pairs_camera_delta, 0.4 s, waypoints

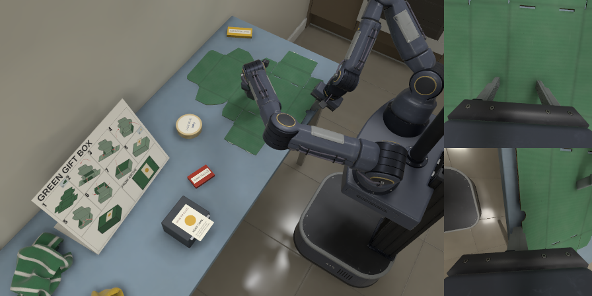R 371 -165 1599, -31 33 89, -79 -61 -4, 0. L 146 -202 1619, 14 32 94, 83 47 -29, 78. Base. Camera 1284, 0 -53 -85

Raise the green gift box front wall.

R: position x=-17 y=-21 z=-13 rotation rx=+1.3 ry=-2.0 rz=+1.2 grip=+1 | L: position x=+3 y=+7 z=+9 rotation rx=-0.2 ry=+0.2 rz=+0.4 grip=+2
